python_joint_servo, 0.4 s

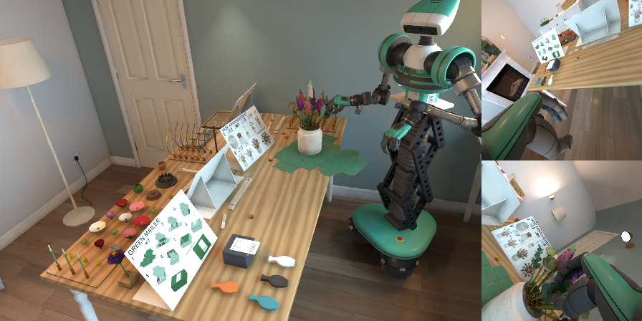R joints -4 13 -33 123 -64 -94 48, 398 -228 315, 24 -59 -77, 73 -42 54, 19, tips 15 28 124, 24 62 126, 6 63 125, -10 43 56, -22 42 51. L joints -5 48 6 126 39 -79 23, 419 319 325, 0 0 -100, -100 0 0, 28, tips 15 -25 124, 24 -68 126, 6 -69 125, -10 -40 66, -21 -39 60. Torso joints 449. Base. Camera 1466 1471 1152, -24 -83 -50, -94 32 -9
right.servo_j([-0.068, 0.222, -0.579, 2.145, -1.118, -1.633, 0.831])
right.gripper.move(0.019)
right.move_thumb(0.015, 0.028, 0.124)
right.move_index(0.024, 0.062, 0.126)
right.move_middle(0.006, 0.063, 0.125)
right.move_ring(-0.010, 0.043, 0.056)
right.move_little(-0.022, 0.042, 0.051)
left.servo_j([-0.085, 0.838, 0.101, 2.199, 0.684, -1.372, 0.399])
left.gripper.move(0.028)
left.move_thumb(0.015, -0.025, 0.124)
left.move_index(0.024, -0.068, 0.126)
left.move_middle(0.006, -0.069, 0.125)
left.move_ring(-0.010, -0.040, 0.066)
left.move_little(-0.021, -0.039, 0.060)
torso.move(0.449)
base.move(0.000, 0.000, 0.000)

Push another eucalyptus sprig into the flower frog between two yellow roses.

right.servo_j([-0.078, 0.233, -0.566, 2.136, -1.108, -1.616, 0.850])
right.gripper.move(0.004)
right.move_thumb(0.018, 0.048, 0.118)
right.move_index(0.022, 0.051, 0.122)
right.move_middle(0.006, 0.055, 0.122)
left.move_ring(-0.010, -0.041, 0.066)
